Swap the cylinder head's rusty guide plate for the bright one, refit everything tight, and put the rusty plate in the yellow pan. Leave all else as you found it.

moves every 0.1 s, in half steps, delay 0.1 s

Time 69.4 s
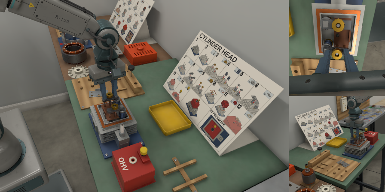C541 R476630398500600500407500463029e404532366

R500500500500460500500
R500500500500412500500
R500500500500386500500
R500498500500382500500
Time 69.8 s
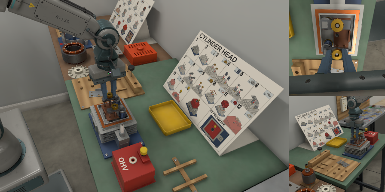C541 R476630398500600500425500434022e404532365

R500498500499382499500
R500498500499382499500
R500498500499380499500
R500498500500380500500
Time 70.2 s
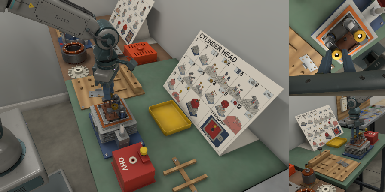C541 R476630398500600500498500400022e404532365

R500500500500382500500
R500500500499382499500
R500500500499382499500
R500500500499382499500
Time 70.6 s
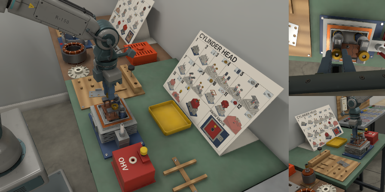C541 R476630397500600500573500431022e404532364

R500500500499382499500
R500500500499380499500
R500500500499380499500
R500500500499382499500
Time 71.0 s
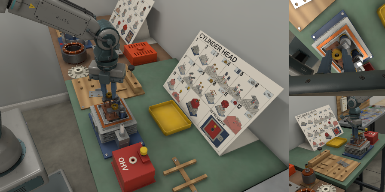C541 R476630397499600501600501507022e404532364

R500498500499382499500
R500498500499390499500
R499500501499428499500
R499500501500478497510
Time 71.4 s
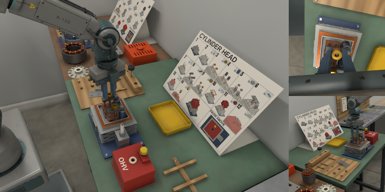C541 R476630397499600500566500575022e405532363

R499500501501540499507
R500500500500588500500
R501498499500614500500
R501500499500618500500
